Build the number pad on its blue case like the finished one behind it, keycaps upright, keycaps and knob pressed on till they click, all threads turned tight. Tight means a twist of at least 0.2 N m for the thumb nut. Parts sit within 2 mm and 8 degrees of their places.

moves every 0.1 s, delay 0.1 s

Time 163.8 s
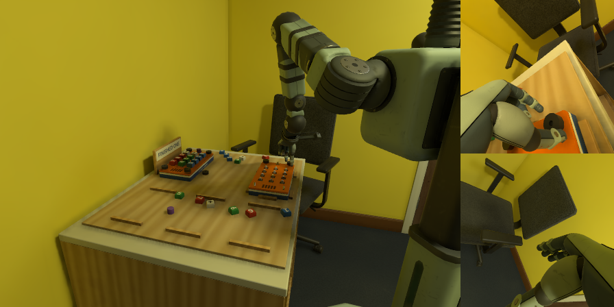C520 R652547517499600500487500599080t513490603i518589604m503590605r489590602e711477466 L555595492500600499508499400024t517488605i513441605m505463562r491466556e539479458

L510500478t498497500
L521499482t500500501
L525499491
L527500501t501501500
L519500510i503512499
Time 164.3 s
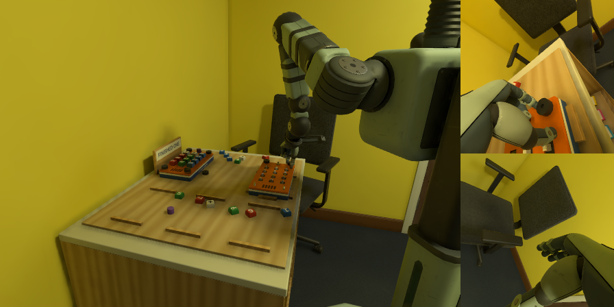C520 R651547517500600500487500599080t513490603i518589604m503590605r489590602e711477466 L559595485500600501508501400021t512480605i511430606m505463562r491466556e544479459

L505499515i502512499
L489499509i500503500
L480501499i499499500
L485500496
hold
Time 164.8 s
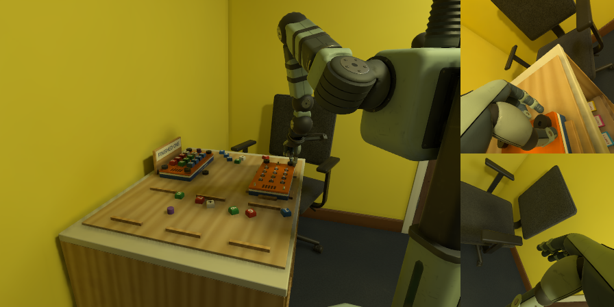C520 R651547517499600500487500599080t513490603i518589604m503590605r489590602e711477466 L560596489500600500507500400016t512481604i513442605m505463562r491466556e544479460

hold
hold
L500500499
hold
hold
